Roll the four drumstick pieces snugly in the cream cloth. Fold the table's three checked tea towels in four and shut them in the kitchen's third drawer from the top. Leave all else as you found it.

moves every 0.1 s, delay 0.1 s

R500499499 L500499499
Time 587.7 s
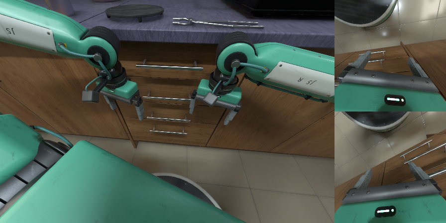C549 R534586315499600500409499542110e620544283 L462584319501600499409501542110e377497302 E524549

E509494
E532478
E566455
E599431
E625414
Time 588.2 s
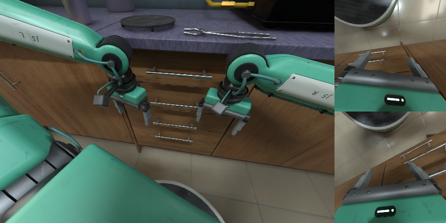C543 R546588307499600500417500556110e627547262 L477587322500600499417501556110e390499319 E533542

E638405
E637406
E621417
E591437
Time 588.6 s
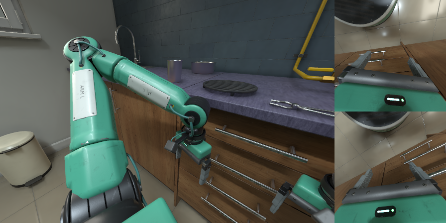C521 R581597267499600500460500592110e624555185 L530595317500600499460501592110e455508361 E566520

E554462
hold
hold
hold
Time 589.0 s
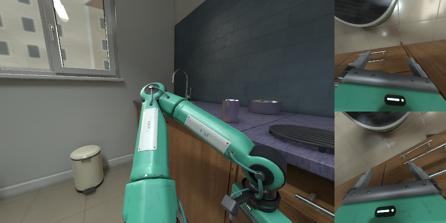C511 R588601245499600500484500599110e610559156 L551599307499600499484501599110e489512368 E580510

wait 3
E499500
E490500
E472500
E449500
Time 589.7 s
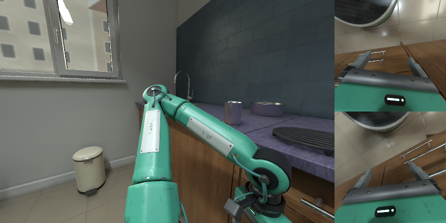C511 R587601247499600500482500598110e611559158 L550599308499600499482501598110e487512368 E579510

E425500
E401500
E379500
E360500
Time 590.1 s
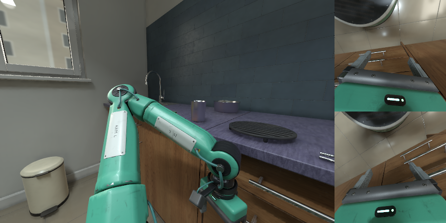C511 R577601274499600500452500588110e627559197 L522599320500600499452501588110e443512357 E560510

E344500
E330500
E320500
E315500
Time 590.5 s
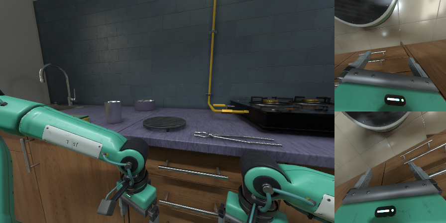C511 R531601314499600500408500540110e618559284 L460599316501600499408501540110e375512297 E522510

E313500
E315500
E321500
E331500
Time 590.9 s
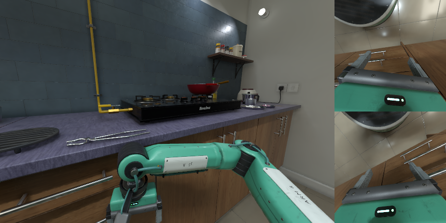C511 R460601312500600499407500462110e542559354 L408599263501600500407501462110e362512189 E477510

E345500
E361500
E381500
E402500
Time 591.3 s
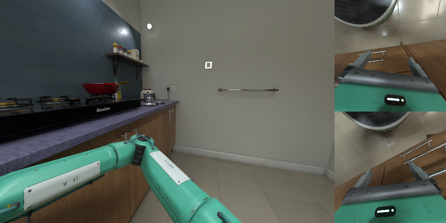C511 R413601267500600499455500411110e448559352 L407599196501600501455501411110e421512110 E436510

E426500
E452500
hold
hold
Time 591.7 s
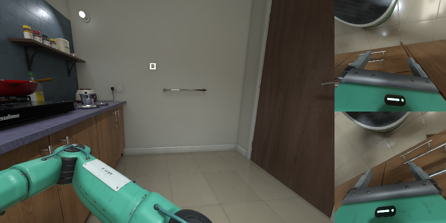C511 R406601245501600499479500402110e418559336 L417599174501600501479501402110e453512095 E421510

hold
hold
hold
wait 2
E499509
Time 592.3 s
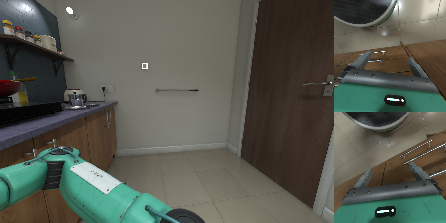C511 R406601243501600499481500402110e416559334 L419599173501600501481501402110e456512094 E420510

E495532
E489565
E484594
E481609
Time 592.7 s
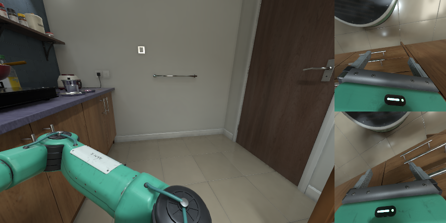C523 R405596239501600499484500401110e412555331 L421595170501600501484501401110e461507092 E418522

E482605
E486580
hold
hold
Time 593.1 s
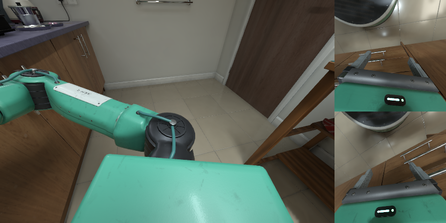C544 R405588235501600500491500400110e406546327 L425586166501600501491501400110e470499091 E414544

hold
hold
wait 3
E504500
E515500
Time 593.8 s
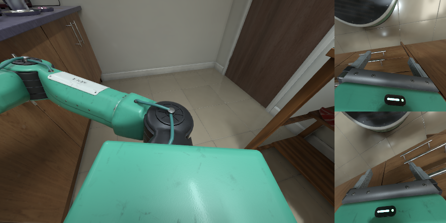C546 R405587234501600500491500400110e405546326 L425586166501600501491501400110e470498091 E414545

E533499
E555498
E578497
E601497
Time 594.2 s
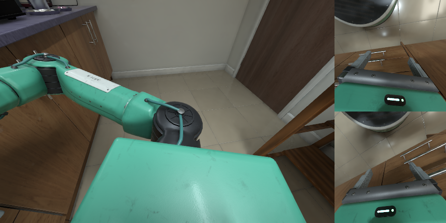C545 R407587248501600499477500403110e421546339 L416586177501600501477501403110e450498097 E423545

E622497
E640496
E656495
E669495
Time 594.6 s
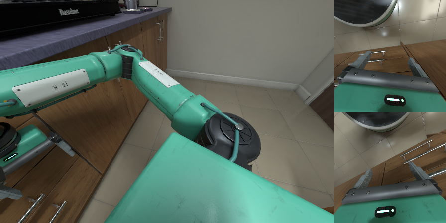C545 R428588290500600499432500427110e485546362 L401586224501600500432501427110e391499137 E452544

E679495
E686495
E689495
E689494
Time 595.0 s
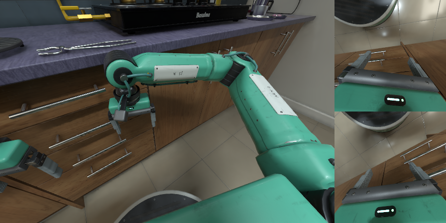C544 R489588321500600499400500494110e580546334 L424587291501600499400501494110e357499235 E496543

E684494
E677495
E666495
E653496
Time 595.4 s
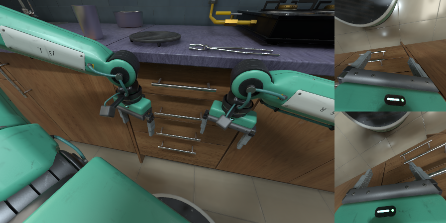C542 R556588300499600500425500566110e630547244 L489587324500600499425501566110e402500332 E541541

E636496
E617497
E595497
E572498
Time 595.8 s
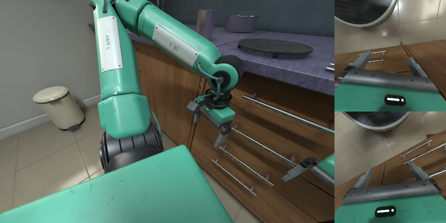C541 R585589256499600500473500596110e617547169 L543587313500600499473501596110e474500367 E574540

E548499
hold
hold
hold
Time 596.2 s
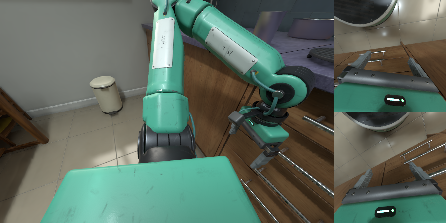C541 R589589237499600500494500600110e602547146 L559587301499600499494501600110e503500369 E586540

hold
hold
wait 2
B499502500
B494508500
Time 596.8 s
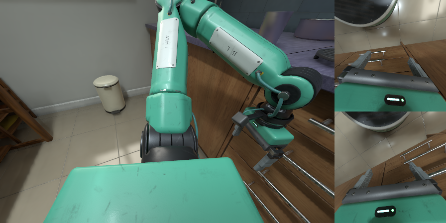C541 R589589236499600501495499600110e601547145 L559587301499600499495501600110e504500369 E586540

B487517500
B480527500
B475535500
B469542501
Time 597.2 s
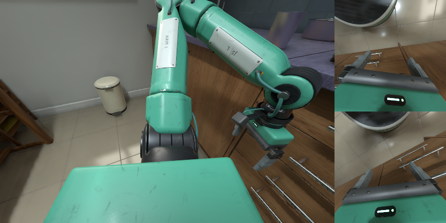C541 R589589236499600501495499600110e601547145 L559587301499600499495501600110e504500369 E586540

B465548501
B462552501
B461554500
B460554500
